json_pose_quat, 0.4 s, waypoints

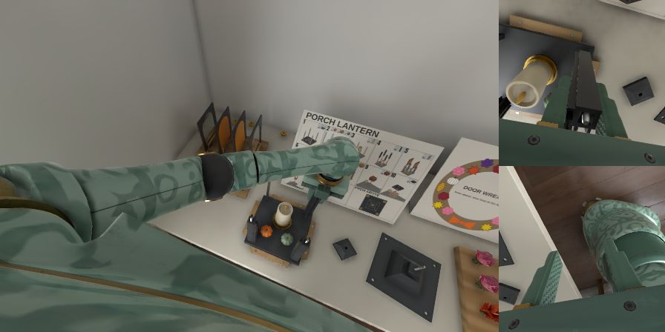R 123 -313 160, 1 -1 -100, -99 12 -1, 48. L 444 -38 160, 1 0 -100, 2 -100 0, 26. Base. Head 24 55. Camera 92 29 755, 52 23 -82, 40 -92 0
{"right": {"position": [0.123, -0.313, 0.160], "rotation": [0.001, -0.662, 0.749, -0.005], "gripper": 0.048}, "left": {"position": [0.444, -0.038, 0.160], "rotation": [0.001, 1.000, 0.008, 0.003], "gripper": 0.026}, "base": [0.000, 0.000, 0.000], "head": [0.413, 0.964]}

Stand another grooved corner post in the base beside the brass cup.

{"left": {"position": [0.444, -0.038, 0.148], "rotation": [0.000, 1.000, 0.009, 0.003], "gripper": 0.013}, "head": [0.413, 0.962]}
